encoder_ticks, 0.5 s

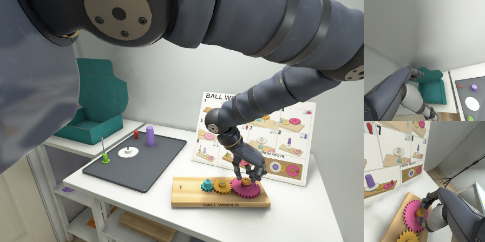R joints 40 77 -86 111 36 -83 149, 322 -492 73, 0 0 -100, -10 -100 0, 25, tips 14 27 124, 23 65 126, 6 68 125, -10 40 63, -21 39 57. L joints 104 17 -72 80 67 -96 59, 610 32 549, 0 0 -100, -100 0 0, 96, tips 15 12 123, 21 -106 124, 4 -106 125, -13 -107 122, -28 -104 102. Torso joints 833. Camera -181 -282 476, 92 -1 -39, -1 -100 0
2500,2927,1065,3311,2454,1100,3738,25,14,27,124,23,65,126,6,68,125,-10,40,63,-21,39,57,3233,2238,1228,2962,2805,950,2717,96,15,12,123,21,-106,124,4,-106,125,-13,-107,122,-28,-104,102,833

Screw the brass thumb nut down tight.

2427,3073,1010,3376,2095,1465,3455,16,15,33,124,23,59,125,6,69,125,-10,41,67,-21,40,60,3233,2238,1228,2961,2805,951,2716,96,15,12,123,21,-106,124,4,-106,125,-13,-107,122,-28,-104,102,832
